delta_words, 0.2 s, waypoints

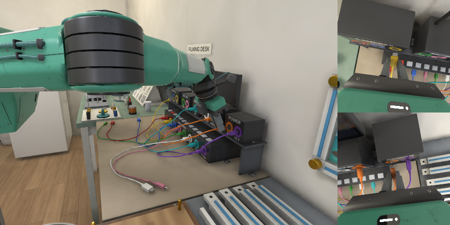R 175 245 638, 40 90 15, 35 0 -94, 12. L 8 244 1085, 40 90 15, 36 0 -93, 20. Camera 400, 0 29 96, 100 -1 0

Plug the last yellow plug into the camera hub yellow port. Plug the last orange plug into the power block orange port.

R right 0 tipaway 0 close 12 L right 6 up 2 away 4 tipaway 0 close 19
